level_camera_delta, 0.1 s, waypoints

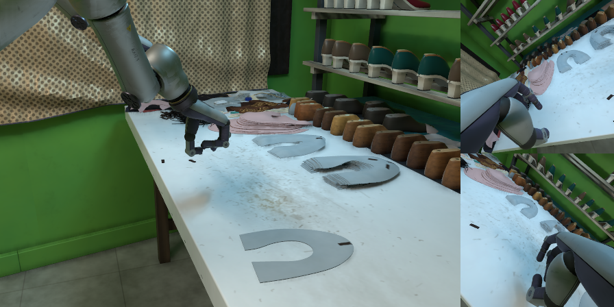R -52 343 950, 0 100 -1, 86 1 51, 7, tips 17 30 113, 25 72 114, 5 37 99, -11 31 88. L -263 215 1300, 1 100 4, -79 3 -61, 18, tips 16 -23 137, 25 -79 138, 6 -36 99, -11 -31 88. Camera 435, 0 33 94, 100 0 0

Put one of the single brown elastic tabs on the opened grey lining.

R495512529501499500499t500500500i500500500m500500500r500500500 L482493529501502501501t500500500i500500500m500500500r500500500
